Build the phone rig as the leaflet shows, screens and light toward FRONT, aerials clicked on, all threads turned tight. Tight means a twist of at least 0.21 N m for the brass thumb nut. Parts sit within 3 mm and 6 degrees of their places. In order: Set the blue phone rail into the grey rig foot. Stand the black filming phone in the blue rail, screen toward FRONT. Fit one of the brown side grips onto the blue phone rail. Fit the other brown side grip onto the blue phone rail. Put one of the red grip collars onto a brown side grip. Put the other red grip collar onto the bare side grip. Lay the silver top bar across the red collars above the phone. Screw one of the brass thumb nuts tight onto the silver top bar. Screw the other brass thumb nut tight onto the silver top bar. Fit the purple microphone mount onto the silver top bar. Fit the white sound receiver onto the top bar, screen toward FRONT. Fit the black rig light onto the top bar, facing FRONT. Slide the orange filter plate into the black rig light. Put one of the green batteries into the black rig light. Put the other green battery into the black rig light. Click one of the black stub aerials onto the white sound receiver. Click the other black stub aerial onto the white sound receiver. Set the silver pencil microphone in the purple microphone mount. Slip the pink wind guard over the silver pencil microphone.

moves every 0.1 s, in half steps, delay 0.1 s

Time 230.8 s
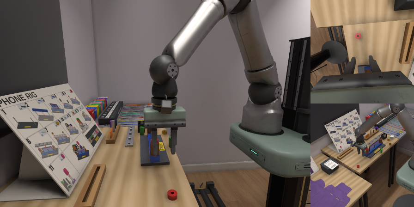C511 R509560360500600500400500490040e567442399

R517560435
R514554450
R509542470
R504524486
R500508496
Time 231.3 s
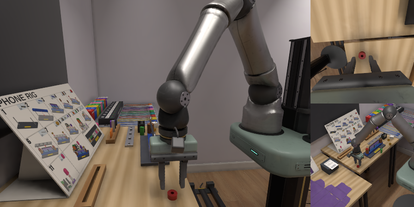C511 R513574346500600500400500490040e561450387

hold
R500500500
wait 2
R499512502
R499524502
R502526501502502501500
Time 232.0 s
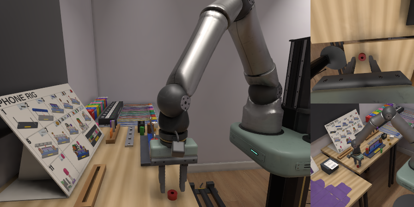C511 R513576346500600500400500490040e560451386

R502522501
R500512500500500500500
hold
hold
R500500500500500500460
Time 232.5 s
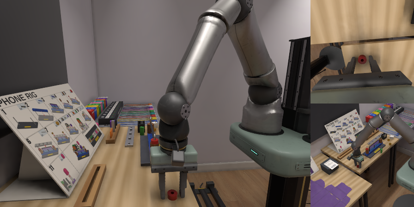C511 R513580346500600500400500491040e559453384

hold
hold
hold
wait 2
R500482500500504500500
R500458504500508500500
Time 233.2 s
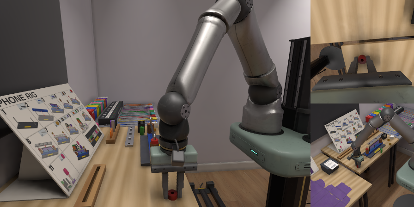C511 R513580346500600500400500491024e559453384

R497436520500514500500
R494422536500520500500
R491422556500524500500
R489430571500524500500
R485444580501522498500
